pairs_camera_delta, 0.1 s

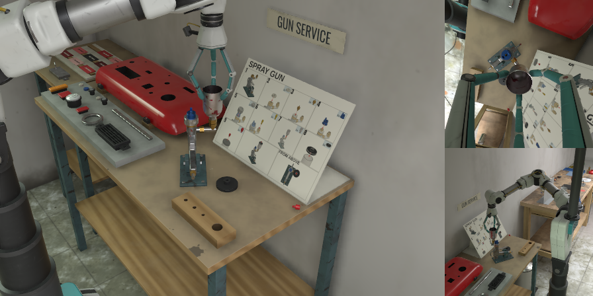R -28 -156 1312, 0 84 54, 88 -25 39, 52, tips 0 -32 199, 28 17 199, -27 17 199. Base. Camera 814, 0 -84 -54

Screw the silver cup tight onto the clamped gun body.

position x=-1 y=-1 z=+0 rotation rx=+0.0 ry=+33.7 rz=+21.5 grip=-15 thumb thumb_x=+0 thumb_y=+14 thumb_z=-3 index index_x=-19 index_y=-14 index_z=-6 middle middle_x=+18 middle_y=-12 middle_z=-6 | base forward=+0 left=+0 turn_left=+0.0
